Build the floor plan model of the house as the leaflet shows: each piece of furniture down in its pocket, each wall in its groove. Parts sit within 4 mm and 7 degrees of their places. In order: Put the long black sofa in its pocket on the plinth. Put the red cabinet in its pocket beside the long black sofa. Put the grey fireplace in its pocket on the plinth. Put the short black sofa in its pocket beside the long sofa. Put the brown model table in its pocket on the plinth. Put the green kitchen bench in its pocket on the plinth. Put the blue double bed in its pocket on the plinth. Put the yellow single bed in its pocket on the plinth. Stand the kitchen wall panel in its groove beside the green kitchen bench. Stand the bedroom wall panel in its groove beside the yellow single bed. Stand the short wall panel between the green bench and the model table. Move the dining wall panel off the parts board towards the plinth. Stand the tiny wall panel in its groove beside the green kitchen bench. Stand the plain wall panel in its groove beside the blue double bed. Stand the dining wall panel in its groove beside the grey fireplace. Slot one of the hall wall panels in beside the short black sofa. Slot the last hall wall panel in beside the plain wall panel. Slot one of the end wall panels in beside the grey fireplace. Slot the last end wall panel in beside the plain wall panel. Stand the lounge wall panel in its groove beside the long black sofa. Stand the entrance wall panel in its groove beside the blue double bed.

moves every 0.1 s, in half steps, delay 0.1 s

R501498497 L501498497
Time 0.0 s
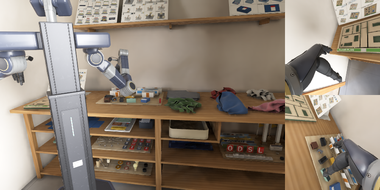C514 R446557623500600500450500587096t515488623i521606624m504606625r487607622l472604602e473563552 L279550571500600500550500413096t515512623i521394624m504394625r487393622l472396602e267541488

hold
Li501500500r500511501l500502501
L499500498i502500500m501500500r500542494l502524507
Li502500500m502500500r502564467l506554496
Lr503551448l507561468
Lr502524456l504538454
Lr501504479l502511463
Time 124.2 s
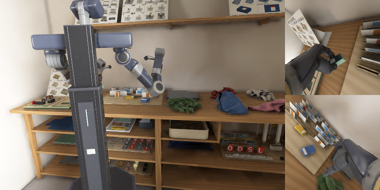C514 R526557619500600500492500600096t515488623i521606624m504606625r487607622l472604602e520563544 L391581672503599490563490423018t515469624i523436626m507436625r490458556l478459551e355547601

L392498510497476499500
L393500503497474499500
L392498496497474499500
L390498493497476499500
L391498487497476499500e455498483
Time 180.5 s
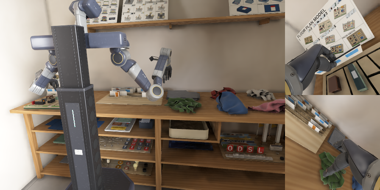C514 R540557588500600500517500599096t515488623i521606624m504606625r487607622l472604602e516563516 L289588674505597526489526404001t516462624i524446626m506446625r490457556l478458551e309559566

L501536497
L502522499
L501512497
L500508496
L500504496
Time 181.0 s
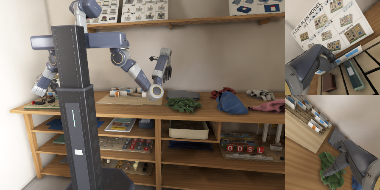C514 R540557588500600500517500599096t515488623i521606624m504606625r487607622l472604602e516563516 L289595674505596526489526404001t516462624i524446626m506446625r490457556l478458551e312561566

L499500494
L498498492
L499500489
L500500491498500501500
L501500502488500502500
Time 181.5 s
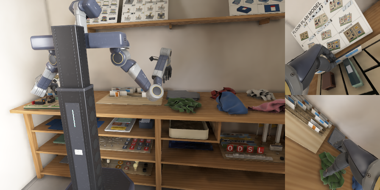C514 R540557588500600500517500599096t515488623i521606624m504606625r487607622l472604602e516563516 L289596673505596526489526404001t516462624i524446626m506446625r490457556l478458551e312562565

L502498512477500503500
L500498518474500502500e473454544
L500500518477500503500
L500500513484500504500
L501500506492500502500
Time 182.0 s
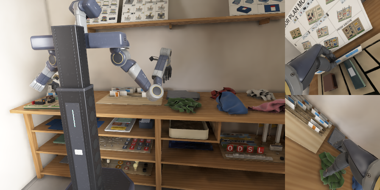C514 R540557588500600500517500599096t515488623i521606624m504606625r487607622l472604602e516563516 L289597676502600506488506401001t516462624i524446626m506446625r490457556l478458551e308554573

L501500502
L500498500
Lt502480492
hold
Lt502485495i498509497m500506497
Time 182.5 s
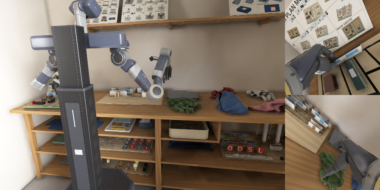C514 R540557588500600500517500599096t515488623i521606624m504606625r487607622l472604602e516563516 L289597676502600504488504401001t515462624i524446626m506446625r490457556l478458551e307552576

Lt501495499i499503499m500502499
Lt500501500i500499500m500499500
Lt500502500i500498500m500498500
Lt500503500i500497500m500497500
Lt500504500i500496500m500496500
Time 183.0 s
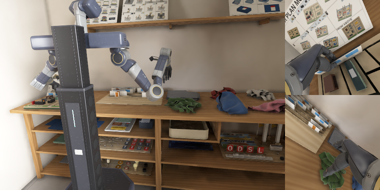C514 R540557588500600500517500599096t515488623i521606624m504606625r487607622l472604602e516563516 L289597676502600504488504401005t515464625i524444626m506444625r490457556l478458551e307552576

Li500495499m500496500r500502504l501502504
Lr500501504l500501503
Lt500500499r500502507l501502506
hold
Lr500500504l500500502
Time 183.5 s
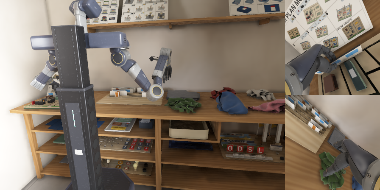C514 R540557588500600500517500599096t515488623i521606624m504606625r487607622l472604602e516563516 L289597676502600504488504401013t515467624i524439625m506440625r490459562l478460555e307552576

L501486497r500500502l500500502
L504468498t500501500m500499500r500500502
L516448501l501501503
L539436504500502500500r500500501l500500501
L568450509498502501500l500500501
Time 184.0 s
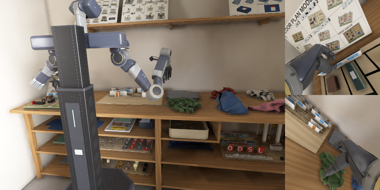C514 R540557588500600500517500599096t515488623i521606624m504606625r487607622l472604602e516563516 L293587677502600504488505401014t515468624i524439625m506439625r490459565l479461559e306550576

L592474512e506504506
L604492513497502499500e512508510
L605496515e517510516
L605498515500502500500e519512519
L604500513500504500500e519510524
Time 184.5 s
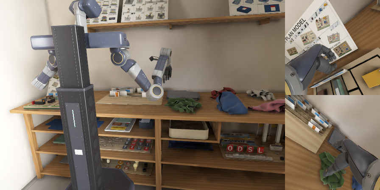C514 R540557588500600500517500599096t515488623i521606624m504606625r487607622l472604602e516563516 L318583681501600503487503401014t515468624i524439625m506439625r490459566l478461559e309552578

L604498513e522506529
L605498515500502500500e525502534
L605500515500502500500e527500538
L604500513498502501500
L602498514498502501500
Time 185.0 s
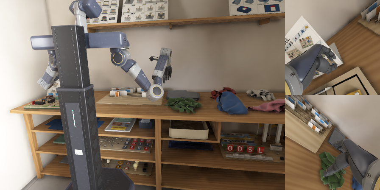C514 R540557588500600500517500599096t515488623i521606624m504606625r487607622l472604602e516563516 L348584685501600502484502401014t515468624i524439625m506439625r490459566l478461559e315553586

L602498514500502500500
L602498514500502500500
L602498514500502500500e541486548
L602498514500502500500e544482549
L602498514500502500500e553482549
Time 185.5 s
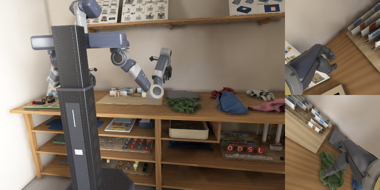C514 R540557588500600500517500599096t515488623i521606624m504606625r487607622l472604602e516563516 L377583689500600501482501402014t515468624i524439625m506439625r490459566l478461559e326551599

L604498513500502500500e560482545
L602500514500502500500e564480543
L597504512500502500500
L585508511
L558512508500502500500
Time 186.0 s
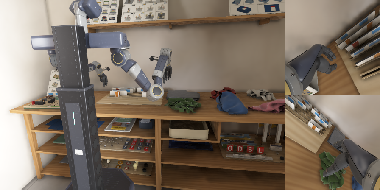C514 R540557588500600500517500599096t515488623i521606624m504606625r487607622l472604602e516563516 L407585693500600500481500402014t515468624i524439625m506439625r490459566l478461559e346546613

L531514504
L512508501
hold
L496500497
hold
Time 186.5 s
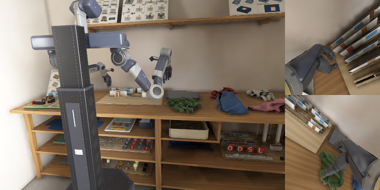C514 R540557588500600500517500599096t515488623i521606624m504606625r487607622l472604602e516563516 L412587694500600500480500402014t515468624i524439625m506439625r490459566l478461559e350545614

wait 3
L496498497
hold
L497498499
hold
hold
B500496500
B501484500
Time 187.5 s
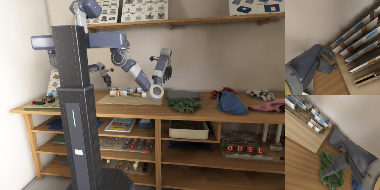C514 R540557588500600500517500599096t515488623i521606624m504606625r487607622l472604602e516563516 L412587694500600500480500402014t515468624i524439625m506439625r490459566l478461559e350545614

B502470499
B502460499
B502457499
B502461499
B502473499
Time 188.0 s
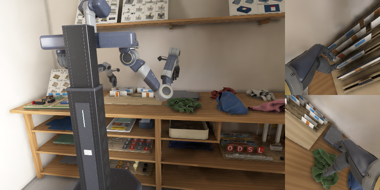C514 R557558586500600500517500598096t515488623i521606624m504606625r487607622l472604602e533563514 L429587692500600500480500402014t515468624i524439625m506439625r490459566l478461559e366545612

B501489500
hold
L488500499
hold
hold
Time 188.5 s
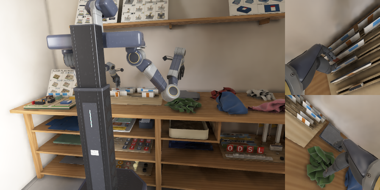C514 R563557585500600500517500599096t515488623i521606624m504606625r487607622l472604602e540563513 L434587692500600500480500402014t515468624i524439625m506439625r490459566l478461559e373546611

hold
hold
hold
hold
L502520490
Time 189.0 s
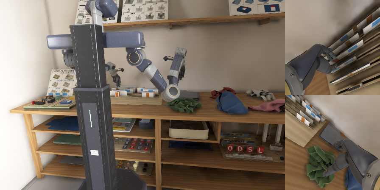C514 R564557585500600500517500598096t515488623i521606624m504606625r487607622l472604602e540563513 L436587691500600500479500402014t515468624i524439625m506439625r490459566l478461559e373546611

L506542481
L504546486502500499500
L500536496
L496528497
L499518498
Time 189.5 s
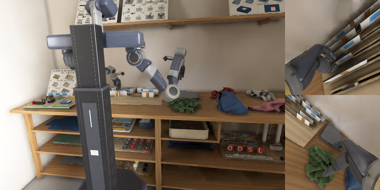C514 R564557585500600500517500598096t515488623i521606624m504606625r487607622l472604602e540563513 L437596689500600500480500402014t515468624i524439625m506439625r490459566l478461559e374550608

L499508498
hold
hold
Lt500496500i500504500m500504500
hold
Li500504500m500505500
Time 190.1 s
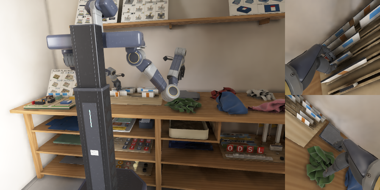C514 R564557585500600500517500598096t515488623i521606624m504606625r487607622l472604602e540563513 L437598689500600500480500402013t515467624i524440625m506439625r490459566l478461559e374551608

Lt500497500i500504500m500505500
Lt500497500i500504500m500505500
Lt500497500i500505500m500505500
Lt500499500i499501500m500501500
Lt501492498i499503499m499503498r500500499l501500499
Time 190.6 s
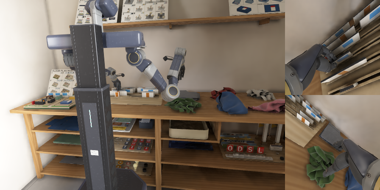C514 R564557585500600500517500598096t515488623i521606624m504606625r487607622l472604602e540563513 L437598689500600501480501402003t515464625i524446626m507446626r490459566l478461559e374551608

Lt501484494i498505497m499506496r500500497l501500497
Lt502480492i498508496m499508495
Lr500500497
Li498510496m500510495r500500497l501500498
Ll501499498
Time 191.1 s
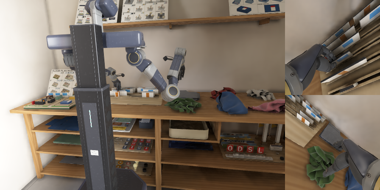C514 R564557585500600500517500598096t515488623i521606624m504606625r487607622l472604602e540563513 L437599689500600500480500402001t515462624i523446625m506446625r490459562l479461557e374551608

Lr500500497l501499498
Li498509497l500500498
L499492498r500499497l500500498
L499476498
L497452499r500499498l500499498
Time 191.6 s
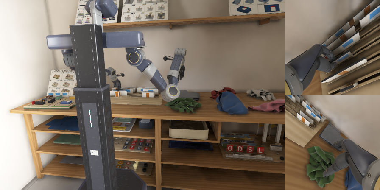C514 R564557585500600500517500598096t515488623i521606624m504606625r487607622l472604602e540563513 L437597689500600500480500402001t516462624i524446625m508446625r490459558l479460553e374551608

L496426497e491470518
L484416495497500499500e483464518
L459422490494498501500r500499499l500499499
L432442486494498501500
L411468482494500501500
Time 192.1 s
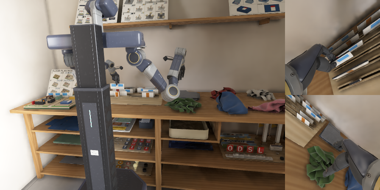C514 R564557585500600500517500598096t515488623i521606624m504606625r487607622l472604602e540563513 L432580688500600499480499402001t516462624i524446625m508446625r490458557l478459551e370544611

L397488477494500501500
L395498477494498501500e439510467
L396500478494498501500e443506465
L396500478492498502500e450506465
L397500477492498502500e454506465
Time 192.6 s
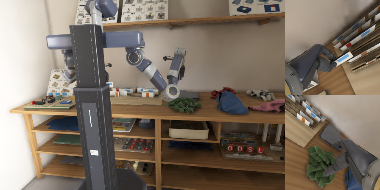C514 R564557585500600500517500598096t515488623i521606624m504606625r487607622l472604602e540563513 L405576683499600494482494402001t516462624i524446625m508446625r490458556l478458551e353547603

L398500479494498501500e456504464
L396500478494498501500e459500465
L396500478491498500500
L397498477491498500500
L397498477492498502500
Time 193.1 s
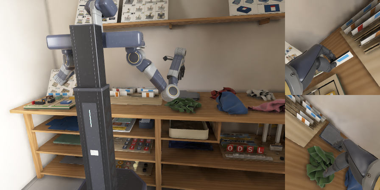C514 R564557585500600500517500598096t515488623i521606624m504606625r487607622l472604602e540563513 L377576677498599486484486402001t516462624i524446625m508446625r490458556l478458551e341548592

L396500478495498503500
L396500478494498501500e470488473
L400504478494498501500e472486477
L408510481494498501500e480490479
L431516485e487496484
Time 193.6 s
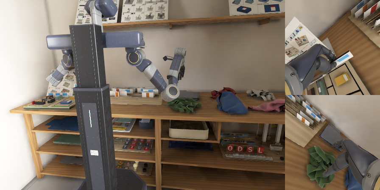C514 R564557585500600500517500598096t515488623i521606624m504606625r487607622l472604602e540563513 L348577671498598480485480403001t516462624i524446625m508446625r490458556l478458551e333546584

L459522490496500502500
L481520494
hold
hold
hold
